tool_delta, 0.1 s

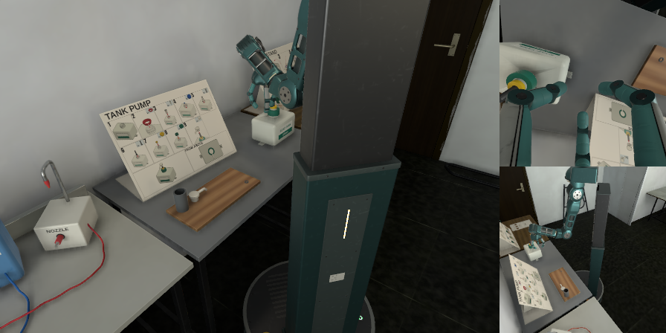R 42 489 1186, 0 100 0, -79 0 -61, 53, tips 0 -35 153, 30 17 152, -30 17 153. Base. Camera 692, -2 54 84, 100 3 0

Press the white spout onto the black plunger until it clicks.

R517530500500500482501t500500500i500501500m500501500 B500500500
